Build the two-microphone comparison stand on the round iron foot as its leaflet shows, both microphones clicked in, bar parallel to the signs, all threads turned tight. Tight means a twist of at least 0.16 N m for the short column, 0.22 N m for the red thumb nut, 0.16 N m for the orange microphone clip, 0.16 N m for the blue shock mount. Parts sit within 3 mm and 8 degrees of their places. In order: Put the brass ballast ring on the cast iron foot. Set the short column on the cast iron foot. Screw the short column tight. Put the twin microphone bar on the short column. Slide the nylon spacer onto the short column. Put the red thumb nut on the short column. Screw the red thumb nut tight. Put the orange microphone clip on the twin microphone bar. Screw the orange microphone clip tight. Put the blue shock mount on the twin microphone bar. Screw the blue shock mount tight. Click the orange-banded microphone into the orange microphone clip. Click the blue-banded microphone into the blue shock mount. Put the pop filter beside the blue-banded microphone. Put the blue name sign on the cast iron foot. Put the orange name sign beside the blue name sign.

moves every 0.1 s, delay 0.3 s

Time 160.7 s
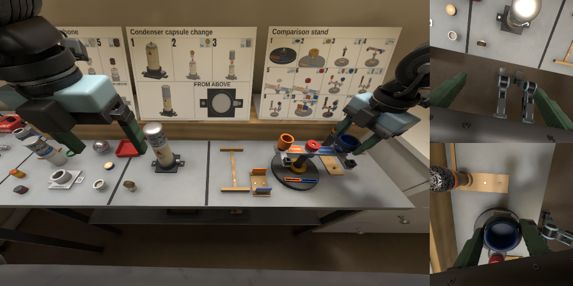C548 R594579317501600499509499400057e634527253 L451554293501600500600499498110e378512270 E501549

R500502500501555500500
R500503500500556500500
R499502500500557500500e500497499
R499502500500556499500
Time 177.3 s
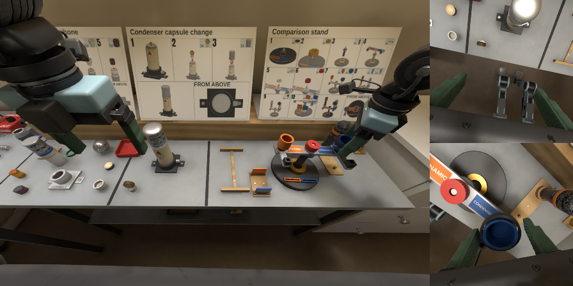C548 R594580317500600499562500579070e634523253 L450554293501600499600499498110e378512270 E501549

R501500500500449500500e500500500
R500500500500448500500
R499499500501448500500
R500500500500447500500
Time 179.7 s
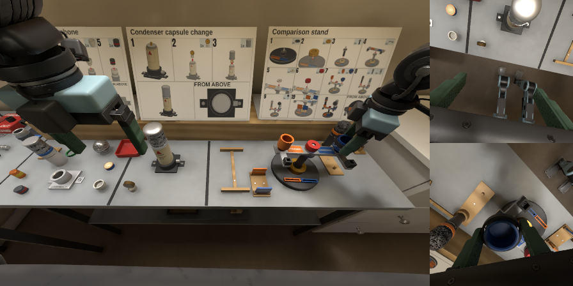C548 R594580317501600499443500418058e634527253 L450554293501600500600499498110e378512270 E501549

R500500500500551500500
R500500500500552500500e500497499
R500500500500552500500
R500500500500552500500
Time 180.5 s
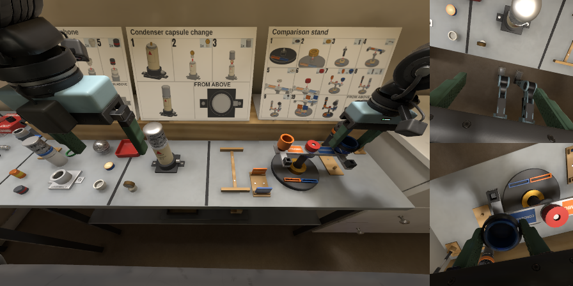C548 R593580317501600499403501526058e634526253 L451554293501600500600499498110e378512270 E501549

R501500500500554500500
R500501500500554500500e499496500
R500501500500554500500
R500500500500554500500
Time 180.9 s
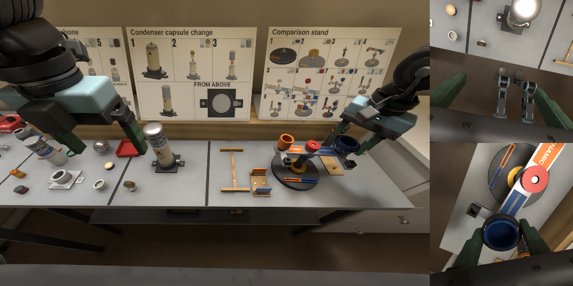C548 R594580317501600499450501587058e634525253 L450554293501600499600499498110e378512270 E501549

R500500500500554500504
R500500500500551500504e499496500
R500500501500532500500
R500500501500512500500
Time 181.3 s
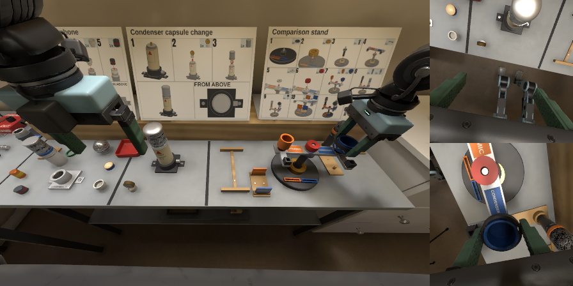C548 R594580317501600500528500596058e634524253 L450554293501600499600499498110e378512270 E501549

hold
hold
hold
hold
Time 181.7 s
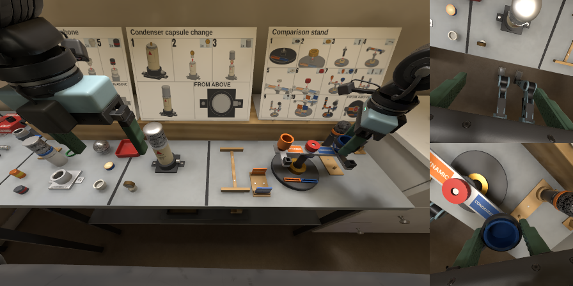C548 R593580317501600499561500579058e634523253 L451554293501600500600499498110e378512270 E501549

R501500500500501500512
hold
hold
hold
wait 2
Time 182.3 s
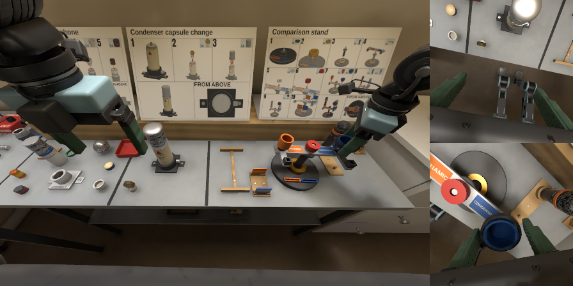C548 R594580317501600499562500579069e634523253 L450554293501600499600499498110e378512270 E501549

R500494500
R500486500
R499479500500499500500
R499476500500498500500
R501482502500491500500
R503492504500481500489
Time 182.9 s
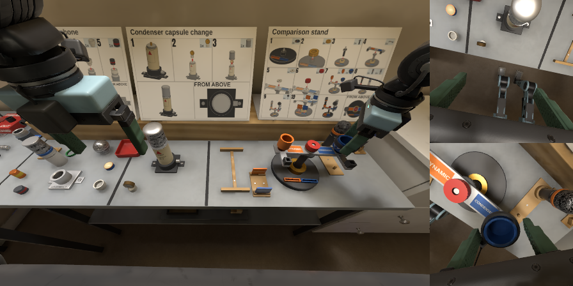C548 R594576317501600499562500579069e633522252 L450554293501600499600499498110e378512270 E501549

R504498507500468500500e498499503
R505500509500457500500e497499505
R506500509500452500500e497499505
R506500509500451500500
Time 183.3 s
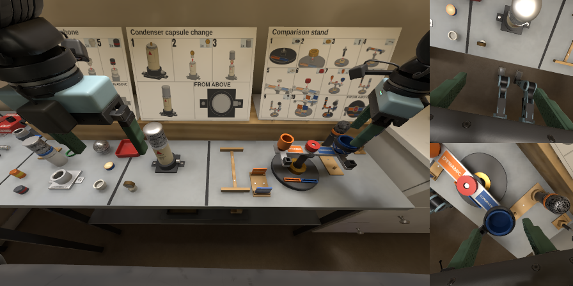C548 R594570318501600500549500587061e633521253 L451554293501600500600499498110e378512270 E501549

R506500510500450500500
R507500510501451500500
R507500510501451500500
R507500510501450499500e497500505
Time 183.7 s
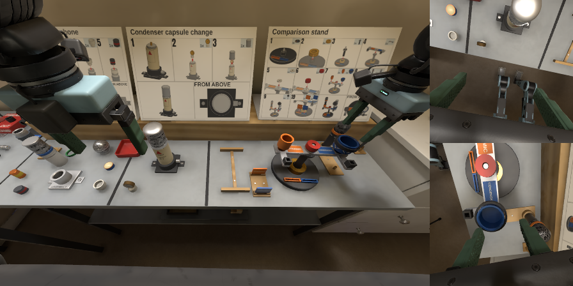C548 R597569323500600499472501596058e632521256 L450554293501600500600499498110e378512270 E501549

R506500510501450499500e497498504
R506500510500450500500
R506500510500451500500
R506501510500451500500
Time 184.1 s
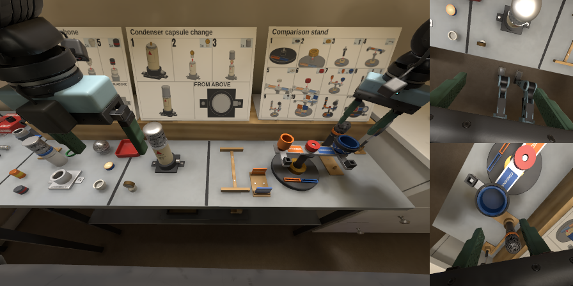C548 R600569327501600500414501551058e630521258 L450554293501600500600499498110e378512270 E501549

R506500510501450500500
R506500510501450500500e496499506
R506500510501450499500e496498505
R506500510501450499500e496499505
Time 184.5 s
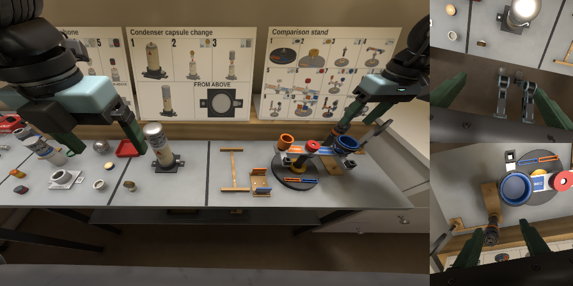C548 R603570331500600499402500478058e629523261 L450554293501600500600499498110e378512270 E501549

R507500509500451500500
R507500510500450500500
R506500510500450499500
R506500510501451499500
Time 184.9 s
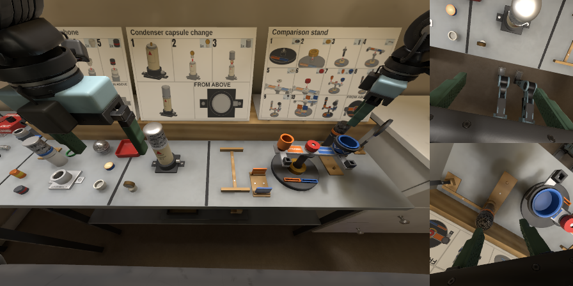C548 R606570336500600500445500417058e627523263 L450554293501600499600499498110e378512270 E501549

R506503510501451500500
R506507509500452500500e495502507
R505514508500460500500e497504504
R504518507501469500500e499507503
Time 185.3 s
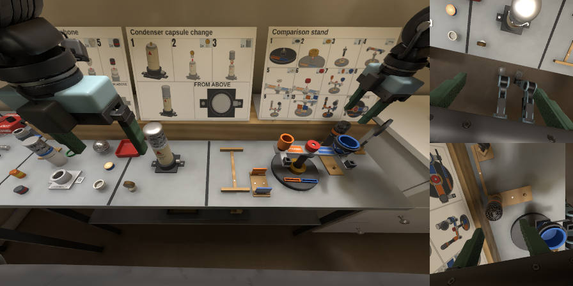C548 R609570340500600500518500402058e625525266 L450554293501600500600499498110e378512270 E501549

R503514504501482499500
R501507501500492499500
R500501500500498500500
hold
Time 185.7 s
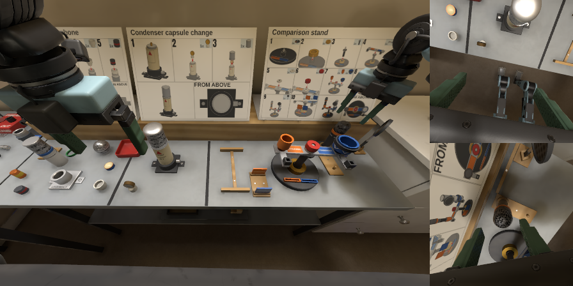C548 R611576343500600500567500425058e624527268 L450554293501600499600499498110e378512270 E501549

hold
R501504498
R502510496
R502519497
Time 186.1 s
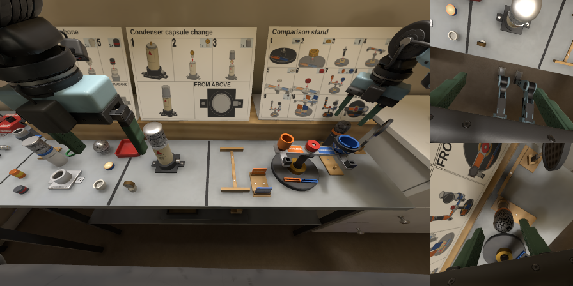C548 R611577344500600500569500428058e624527268 L450554293501600500600499498110e378512270 E501549

R501525500
R500521500
R500514500
R500507500
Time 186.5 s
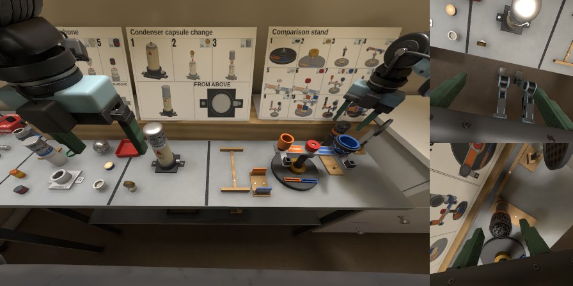C548 R611584343500600500569500428058e625530267 L450554293501600500600499498110e378512270 E501549

hold
hold
hold
R500500500500500500460
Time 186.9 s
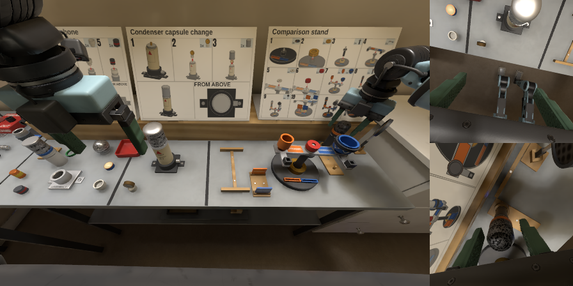C548 R611588342500600500569500428058e626532267 L450554293501600500600499498110e378512270 E501549

R500500500500500500460
R500500500500500500460
R500500500500500500463
hold
hold
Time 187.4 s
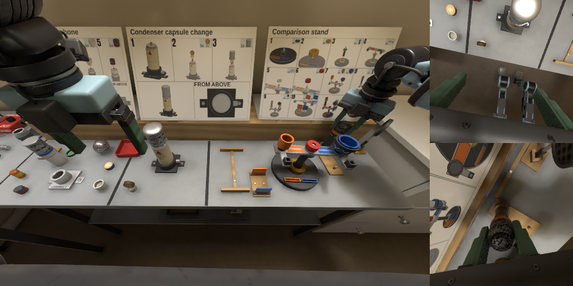C548 R611588342500600500569500428037e626532267 L450554293501600500600499498110e378512270 E501549

R500496500
R500490500
R499479500
R499467500
R495457498500499500500
R488454495500496500500e496480499
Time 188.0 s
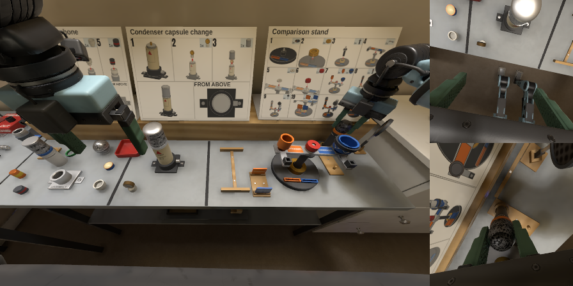C548 R611585342500600500569500428037e626530267 L450554293501600499600499498110e377512270 E501549

R474454490500492500500e495477499
R459454484500487500500
R449454480500483499500
R444455479500482499500
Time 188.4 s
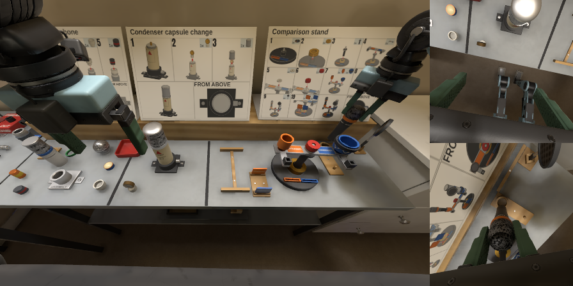C548 R607567341500600500572500431037e624522267 L450554293501600499600499498110e377512270 E501549

R443462478500482500500
R442470478499482500500e483481508
R443481478499482500500e483485509
R443493478500482500500e483490511
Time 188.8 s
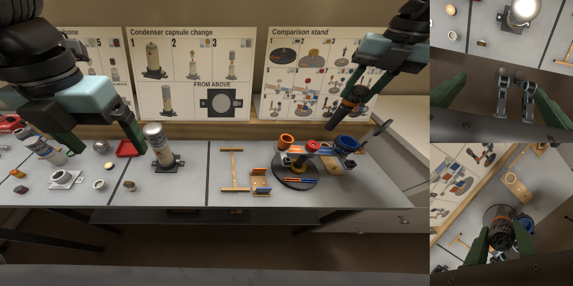C548 R585547333501600501587500451037e619514269 L450554293501600499600499498110e378512270 E501549

R449503481500484501500e485495511
R460511485499487501500e488500510
R474513490499492500500
R490506496500497500500
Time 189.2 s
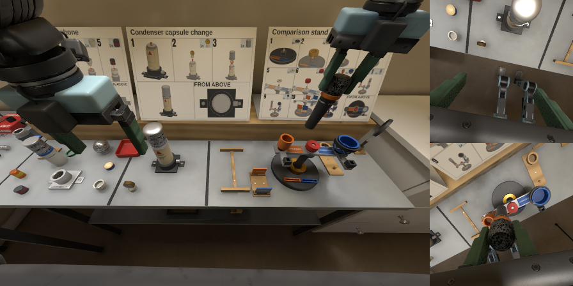C548 R560541323501600501597499476037e612509273 L451554293501600499600499498110e378512270 E501549

hold
hold
R500500500
R500501501
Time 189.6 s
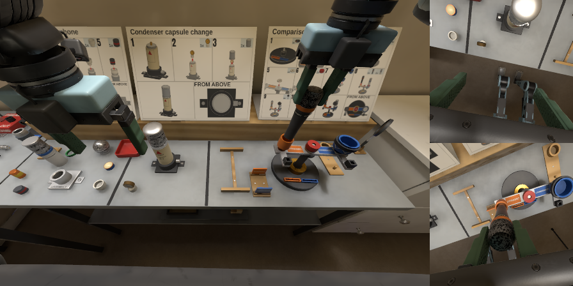C548 R551545320501600500599499486037e610509275 L450554293501600499600499498110e378512270 E501549

R501503503
R501505503
R501506502
R501507500
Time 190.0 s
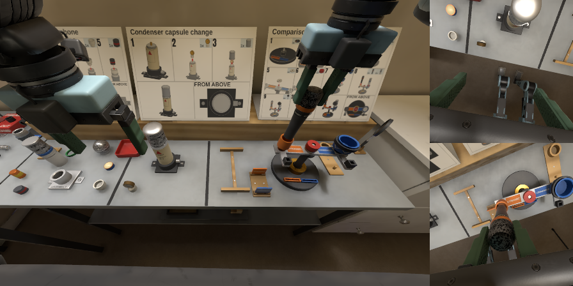C548 R551545320501600500599499486037e610510275 L450554293501600500600499498110e378512270 E501549

R500509500
R500511500
R500511501
R500510501
